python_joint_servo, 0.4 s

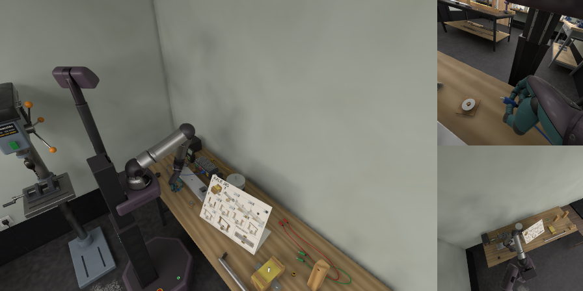R joints 6 69 32 109 134 -68 63, 294 24 65, 3 -44 -90, -99 -12 2, 1, tips 18 35 105, 19 56 107, 6 45 63, -10 43 56, -22 42 51. Torso joints 806. Base. Camera -150 -1053 1229, 49 66 -57, 79 -62 -3
arm.servo_j([0.101, 1.212, 0.558, 1.901, 2.346, -1.183, 1.098])
arm.gripper.move(0.001)
arm.move_thumb(0.018, 0.035, 0.105)
arm.move_index(0.019, 0.056, 0.107)
arm.move_middle(0.006, 0.045, 0.063)
arm.move_ring(-0.010, 0.043, 0.056)
arm.move_little(-0.022, 0.042, 0.051)
torso.move(0.806)
base.move(0.000, 0.000, 0.000)

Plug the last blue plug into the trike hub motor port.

arm.servo_j([-0.048, 1.183, 0.476, 1.943, 2.185, -1.285, 1.104])
arm.gripper.move(0.000)
arm.move_thumb(0.021, 0.055, 0.093)
arm.move_index(0.024, 0.036, 0.093)
arm.move_middle(0.007, 0.045, 0.063)
arm.move_ring(-0.010, 0.044, 0.055)
